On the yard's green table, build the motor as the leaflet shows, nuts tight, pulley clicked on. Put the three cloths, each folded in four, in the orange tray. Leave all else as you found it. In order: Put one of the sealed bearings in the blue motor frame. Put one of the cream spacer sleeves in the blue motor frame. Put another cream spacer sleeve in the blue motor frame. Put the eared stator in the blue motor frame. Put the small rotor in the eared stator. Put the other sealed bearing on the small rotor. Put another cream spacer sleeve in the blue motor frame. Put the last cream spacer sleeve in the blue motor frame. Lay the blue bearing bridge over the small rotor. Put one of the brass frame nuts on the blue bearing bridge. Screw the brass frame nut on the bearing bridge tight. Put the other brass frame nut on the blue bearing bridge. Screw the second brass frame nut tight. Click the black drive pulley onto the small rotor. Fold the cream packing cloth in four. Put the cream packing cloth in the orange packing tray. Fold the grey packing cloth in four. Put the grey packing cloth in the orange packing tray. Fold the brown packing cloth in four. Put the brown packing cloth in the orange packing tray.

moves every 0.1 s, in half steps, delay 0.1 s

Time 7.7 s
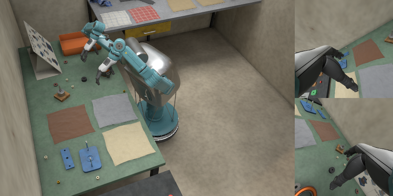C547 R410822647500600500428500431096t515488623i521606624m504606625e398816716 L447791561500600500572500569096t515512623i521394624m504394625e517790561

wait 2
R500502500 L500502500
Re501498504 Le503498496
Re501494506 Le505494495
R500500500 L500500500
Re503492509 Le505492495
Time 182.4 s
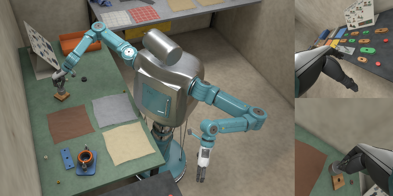C547 R373824571500600500402500481000t514540624i516559625m507545562e429766640 L571807421500600500512500599096t515512623i521394624m504394625e642772473

R528496438500486500500
R528496436500486500500
R528494436500486500500
R528496438500486500500
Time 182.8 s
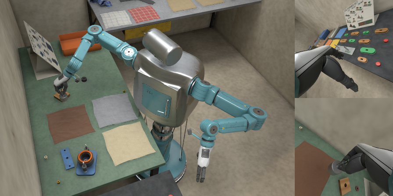C547 R379824557500600500404500472000t516540624i516559625m507545562e423769634 L571807421500600500512500599096t515512623i521394624m504394625e642772473

R528496438498486500500
R528496436498486500500
R528496436500488500500
R528496438500488500500
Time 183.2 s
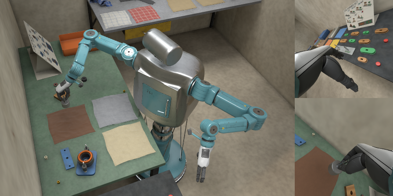C547 R385824544500600500407500462000t516540624i516559625m507545562e418772625 L571807421500600500512500599096t515512623i521394624m504394625e642772473

R528494438500486502500
R528494438500486502500
R528496438500486500500
R530496438500486500500e482512449
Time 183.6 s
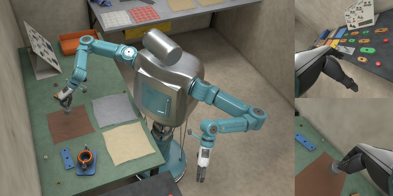C547 R391824530499600500411500454000t516540624i516559625m507545562e413776614 L571807421500600500512500599096t515512623i521394624m504394625e642772473

R530496438498486500500e484508447
R530496438498488500500e486508447
R532496438500488500500
R532496438500486500500t504530485
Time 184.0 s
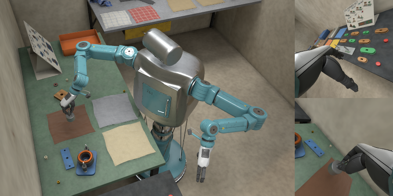C547 R398824517500600500416500445000t516540624i516559625m507545562e410779603 L571806421500600500512500599096t515512623i521394624m504394625e642771473

R532498438500486500500
R532496438500486500500
R532494438500486500500
R530494440498486502500
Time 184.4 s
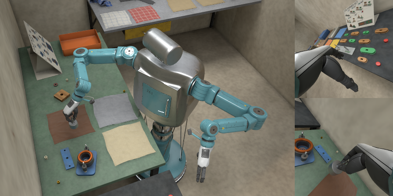C547 R405824504500600500423500437000t515540624i516559625m507545562e409781590 L571807421500600500512500599096t515512623i521394624m504394625e642771473

R530496440498486502500e501502443
R532498440500488500500e503502440
R532496438500488500500e505502440
R532496438500488500500e509502441
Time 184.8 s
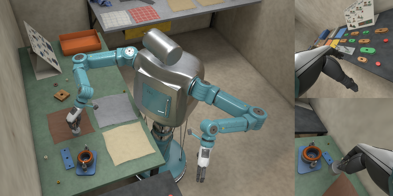C547 R411824491500600500429500430000t515540624i516559625m507545562e409782577 L571807421500600500512500599096t515512623i521394624m504394625e642771473

R532496438498492500500e512502439
R532496438
R532502440
R529506442
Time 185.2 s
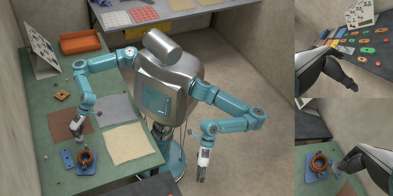C547 R417824479500600500432500426000t515540624i516559625m507545562e412783568 L571807421500600500512500599096t515512623i521394624m504394625e642772473

R526516451
R520524463
R512528478
R506526489
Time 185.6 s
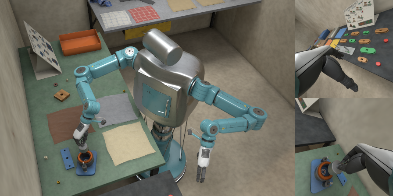C547 R423828469500600500432500426000t515540624i516559625m507545562e416785557 L572807421500600500512500599096t515512623i521394624m504394625e642772473

R502522498
R500516500
R500506500
hold
